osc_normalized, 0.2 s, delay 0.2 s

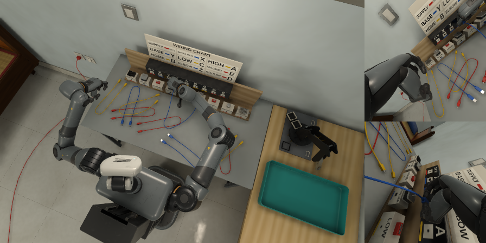R 681 119 954, 54 7 -84, 13 98 17, 3, tips 16 31 107, 25 57 109, 6 45 63, -14 43 56. L 402 440 1085, 0 0 -100, -100 0 0, 16, tips 18 -24 107, 26 -69 108, 6 -44 75, -13 -40 67. Base. Camera 95 -193 2108, 31 14 -94, 41 -91 0

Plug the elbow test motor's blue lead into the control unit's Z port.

[0.034, 0.003, -0.002, 0.000, 0.000, 0.000, 1.00, 0.000, 0.000, 0.000, 0.000, 0.000, 0.000, 0.000, 0.000, 0.000, 0.000, 0.000, 0.000, 0.000, 0.000, 0.000, 0.000, 0.000, 0.000, 0.67, 0.000, 0.000, 0.000, 0.000, 0.000, 0.000, 0.000, 0.000, 0.000, 0.000, 0.000, 0.000, 0.000, 0.000, 0.000]
